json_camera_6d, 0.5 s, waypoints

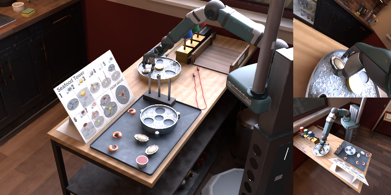R 9 -170 2110, -9 85 52, -70 -42 57, 27, tips 15 18 124, 15 75 125, 6 45 64. Base. Camera 2016, -1 -80 -60
{"arm": {"position": [0.009, -0.170, 2.110], "rotation": [-0.706, 0.314, -0.635, -0.703, -0.420, 0.574], "gripper": 0.027, "thumb": [0.015, 0.018, 0.124], "index": [0.015, 0.075, 0.125], "middle": [0.006, 0.045, 0.064]}, "base": [0.000, 0.000, 0.000]}

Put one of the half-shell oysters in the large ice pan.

{"arm": {"position": [0.009, -0.168, 2.111], "rotation": [-0.701, 0.323, -0.636, -0.709, -0.413, 0.572], "gripper": 0.036, "thumb": [0.015, 0.012, 0.125], "index": [0.015, 0.081, 0.125], "middle": [0.006, 0.044, 0.068]}, "base": [0.000, 0.000, -0.001]}
